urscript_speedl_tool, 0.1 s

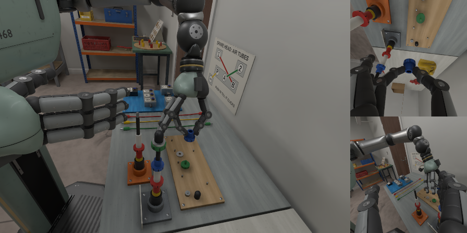R -140 131 249, 38 7 92, 91 12 -39, 126, tips 0 -75 145, 23 74 147, 0 74 147, -23 74 147. L 65 276 354, 7 89 -45, 97 4 23, 12, tips 0 16 144, 23 -78 145, 0 -13 146, -23 -85 142. Base. Camera 503, 5 56 83, 100 -9 0

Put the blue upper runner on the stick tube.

speedl(in_tool([0.000, 0.000, 0.000, 0.00, 0.00, 0.00]), a=5) # right
rq_move(0) # right
set_thumb([0.000, 0.000, 0.000]) # right
set_index([0.000, 0.000, 0.000]) # right
set_middle([0.000, 0.000, 0.000]) # right
set_ring([0.000, 0.000, 0.000]) # right
speedl(in_tool([-0.016, -0.145, -0.163, -0.14, -0.02, -0.24]), a=5) # left
rq_move(255) # left
set_thumb([0.000, 0.000, 0.000]) # left
set_index([0.000, 0.000, 0.000]) # left
set_middle([0.000, 0.000, 0.000]) # left
set_ring([0.000, 0.000, 0.000]) # left
set_base([0.000, 0.000, 0.00])
